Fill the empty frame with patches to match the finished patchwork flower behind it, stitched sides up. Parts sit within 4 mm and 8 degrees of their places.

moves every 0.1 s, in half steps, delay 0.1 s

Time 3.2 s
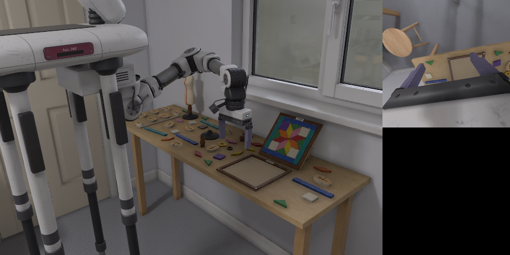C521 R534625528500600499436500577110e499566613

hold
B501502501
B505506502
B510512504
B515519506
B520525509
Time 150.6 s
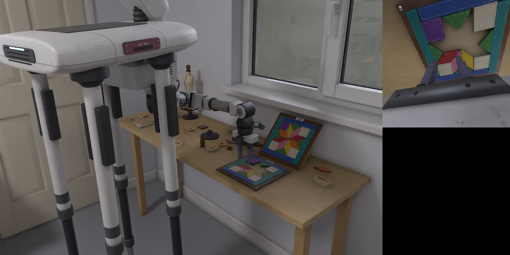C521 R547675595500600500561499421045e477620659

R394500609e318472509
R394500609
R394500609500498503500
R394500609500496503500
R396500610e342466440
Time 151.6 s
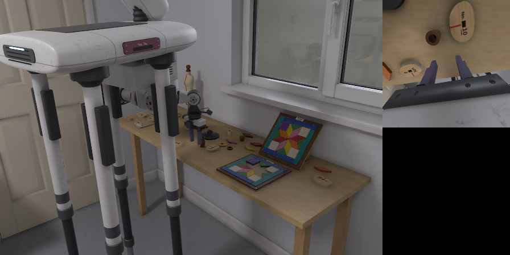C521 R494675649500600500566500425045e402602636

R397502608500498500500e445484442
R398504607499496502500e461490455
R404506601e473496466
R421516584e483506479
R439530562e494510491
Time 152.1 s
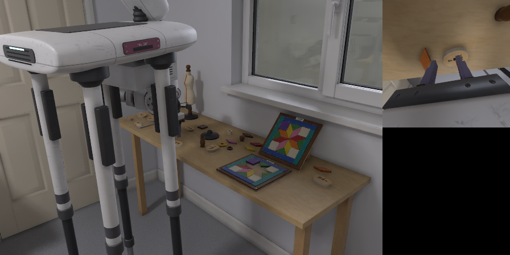C521 R468675675500600499567500426045e393601626

R464534538
R482522522
R495512507
hold
R500500500500498500500
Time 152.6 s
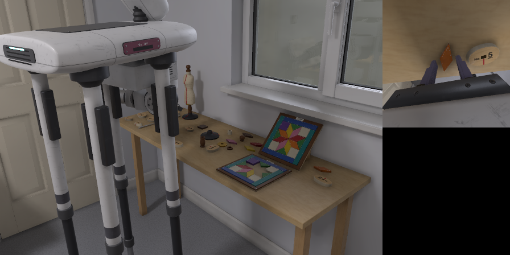C521 R461681682500600500567500426045e393603625

R500500500
hold
hold
R500508500
R500516500
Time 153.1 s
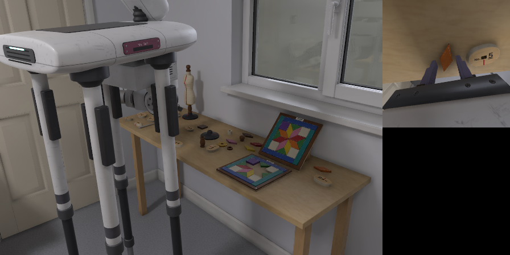C521 R461682682500600500568500427045e393603625

R500516503
R502512501501500498482
R500506500
hold
hold
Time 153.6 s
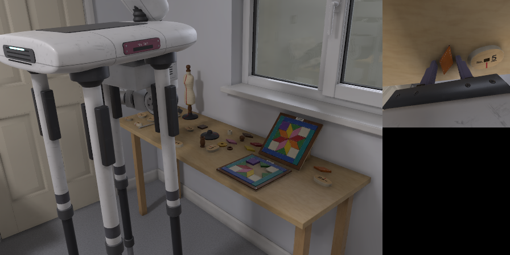C521 R461684682500600500568500427034e393604625

hold
hold
R500498500
R500488500
R501474498
R507456493499504502500
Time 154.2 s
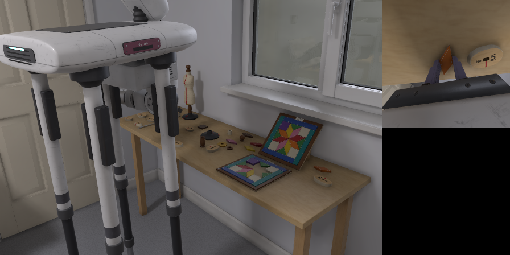C521 R461682682500600500568500427030e393603625

R516442484500508500500
R536438466500518500500
R554444447500528500500
R577462429500538500500
R591480415500546500500e529496535
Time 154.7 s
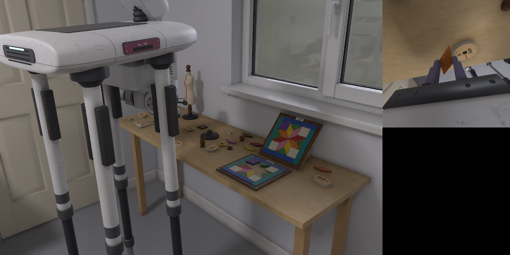C521 R472669673500600500553500415030e394595627

R601496405500550500500e540506548
R605500403500552500500e553506560
R604500404500552500500e566504566
R602500403500552500500e582506572
R602500403500552500500e595510574
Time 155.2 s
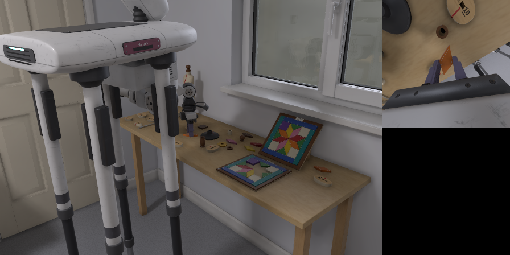C521 R498668649500600501512501401030e408596642

R604500404498552499500e612514574
R604500404498552499500e631514570
R604502404498550499500e642516563
R604500404500550500500e652512555
R604498404498552499500e661514539
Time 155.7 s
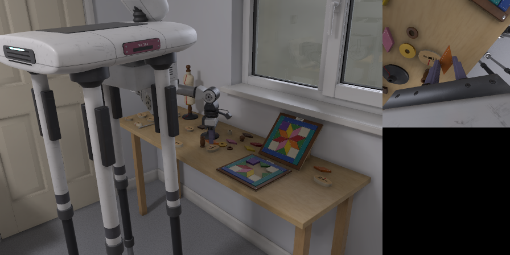C521 R524668625500600500467500405030e441599660

R604500404498552499500
R604500404498552499500
R600508406500550500500
R595514410500546500500
R579532426500538500500e619526476
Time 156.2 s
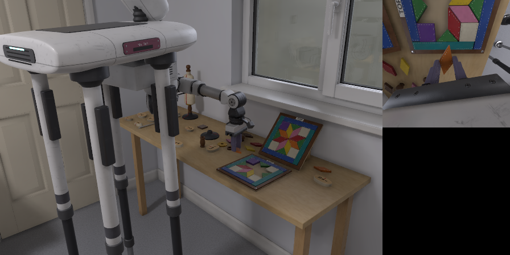C521 R550670602499600500430500428030e482602662

R559548444498530499500
R536548466498518499500
R519534484500510497500
R505516496
hold
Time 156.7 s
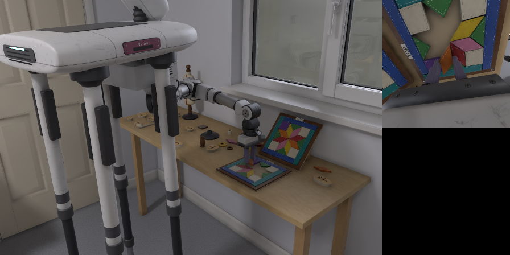C521 R559679594500600500420500440030e495608658

R500500500
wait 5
R502498501
hold
hold
hold
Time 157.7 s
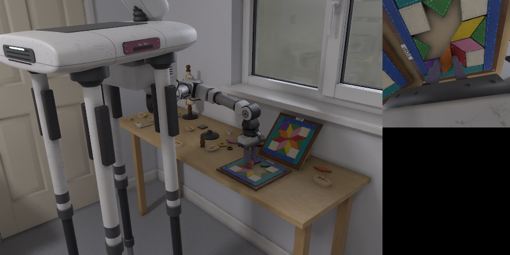C521 R559678594500600500420500440030e495607658

R500504500
R501510498
R501514498
R501516498
R500512500
R499508502
